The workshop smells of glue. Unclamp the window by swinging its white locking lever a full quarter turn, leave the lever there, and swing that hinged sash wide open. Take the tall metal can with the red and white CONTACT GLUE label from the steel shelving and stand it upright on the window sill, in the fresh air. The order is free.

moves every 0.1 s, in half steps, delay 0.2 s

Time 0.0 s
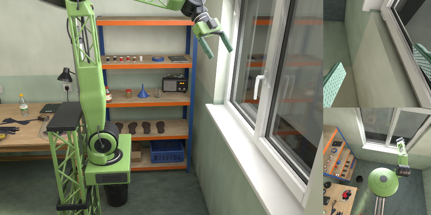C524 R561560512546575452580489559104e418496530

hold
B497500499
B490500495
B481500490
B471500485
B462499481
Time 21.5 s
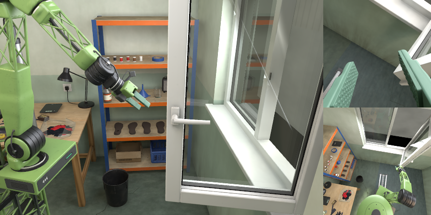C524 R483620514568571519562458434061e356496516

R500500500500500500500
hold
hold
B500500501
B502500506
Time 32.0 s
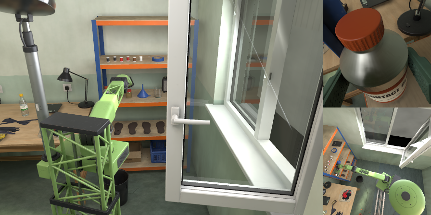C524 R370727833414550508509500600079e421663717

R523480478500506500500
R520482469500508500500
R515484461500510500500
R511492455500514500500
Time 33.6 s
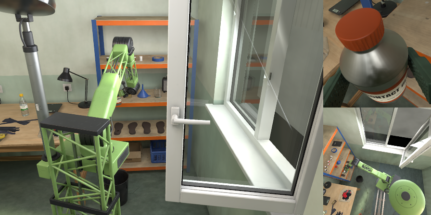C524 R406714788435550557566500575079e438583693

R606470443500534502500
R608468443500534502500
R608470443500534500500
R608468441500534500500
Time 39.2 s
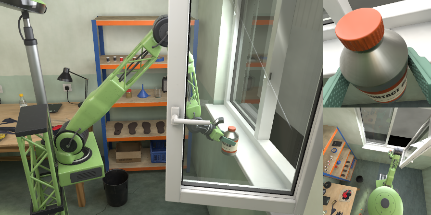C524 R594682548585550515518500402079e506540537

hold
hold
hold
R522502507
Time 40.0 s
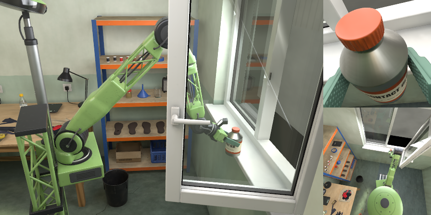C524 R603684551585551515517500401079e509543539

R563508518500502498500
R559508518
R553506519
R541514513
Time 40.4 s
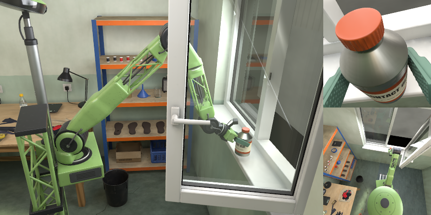C524 R617686555585550514516500401079e515549542

R529524508
R514528503
R504528500
R500522500
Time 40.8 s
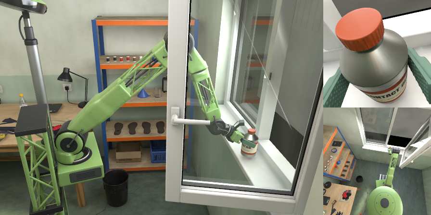C524 R624691557585550514516500401079e520555544

R498516500
R498508500
hold
hold
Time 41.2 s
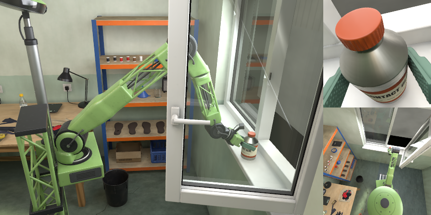C524 R624694557586549514516500401079e522557544

R500500500500500500500
hold
hold
hold
R500498500
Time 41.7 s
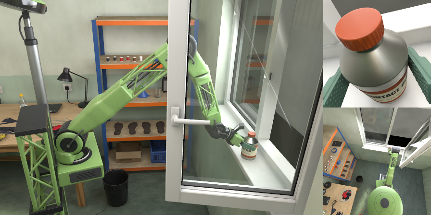C524 R624694557586550514516500401079e522557544

hold
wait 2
R500500500500500500520
hold
hold
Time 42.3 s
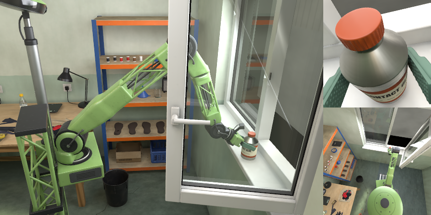C524 R624694557586550514516500401079e522557544

hold
R494500498
R472498496
R449496491
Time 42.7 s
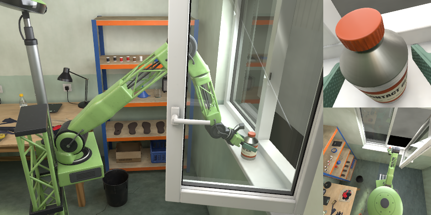C524 R624694557586550514516500401099e522557544

R433488488
R423482487
R415472488
R413466488
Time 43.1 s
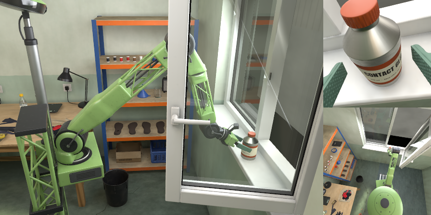C524 R612692555586550514516500401099e517551543

R415460488
R423460487
R433466488
R447474491
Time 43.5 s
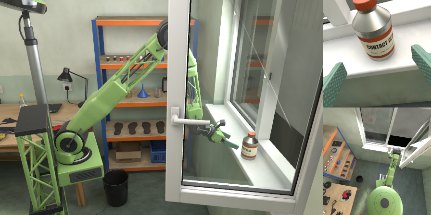C524 R593685553586550514516500401099e506541541

R472484496
hold
hold
hold
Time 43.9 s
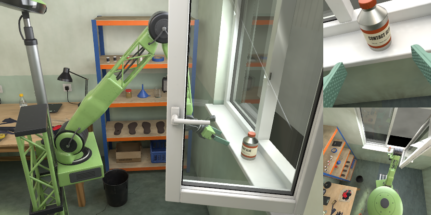C524 R584680551586550514516500401099e501536540

hold
hold
hold
R498500500
hold
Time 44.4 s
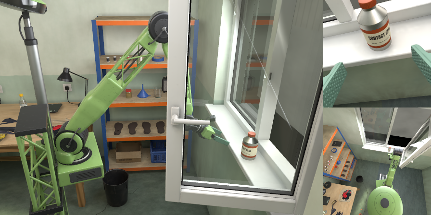C524 R584680551586550514516500401099e501536540

hold
hold
hold
hold
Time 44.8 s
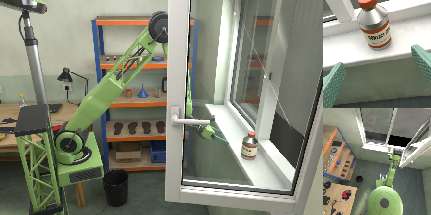C524 R584680551586550514516500401099e501536540

hold
hold
hold
hold
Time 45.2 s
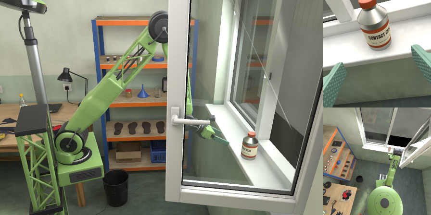C524 R584680551586550514516500401099e501536540

hold
hold
hold
hold
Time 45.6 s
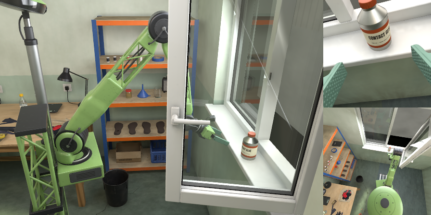C524 R584680551586550514516500401099e501536540

done
